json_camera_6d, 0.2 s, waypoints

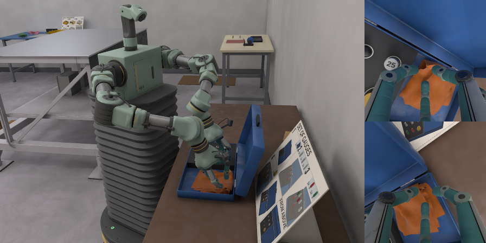R 138 212 1134, 47 80 37, -83 54 -12, 31, tips 0 -23 147, 21 12 146, -21 12 147. L 167 148 1272, 44 88 19, 65 -17 -74, 31, tips 0 23 147, 20 -12 147, -20 -12 147. Base. Camera 735, -4 -91 -40
{"right": {"position": [0.138, 0.212, 1.134], "rotation": [0.293, 0.250, -0.923, -0.831, 0.543, -0.117], "gripper": 0.031, "thumb": [0.000, -0.023, 0.147], "index": [0.021, 0.012, 0.146], "middle": [-0.021, 0.012, 0.147]}, "left": {"position": [0.167, 0.148, 1.272], "rotation": [0.619, -0.448, 0.645, 0.650, -0.168, -0.741], "gripper": 0.031, "thumb": [0.000, 0.023, 0.147], "index": [0.020, -0.012, 0.147], "middle": [-0.020, -0.012, 0.147]}, "base": [0.000, 0.000, 0.000]}

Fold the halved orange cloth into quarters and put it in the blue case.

{"right": {"position": [0.112, 0.188, 1.119], "rotation": [0.307, 0.284, -0.908, -0.862, 0.488, -0.138], "gripper": 0.032, "thumb": [0.000, -0.023, 0.147], "index": [0.021, 0.012, 0.147], "middle": [-0.021, 0.012, 0.147]}, "left": {"position": [0.145, 0.118, 1.272], "rotation": [0.635, -0.415, 0.651, 0.676, -0.108, -0.728], "gripper": 0.032, "thumb": [0.000, 0.023, 0.147], "index": [0.020, -0.012, 0.147], "middle": [-0.020, -0.012, 0.147]}, "base": [0.000, 0.000, 0.000]}
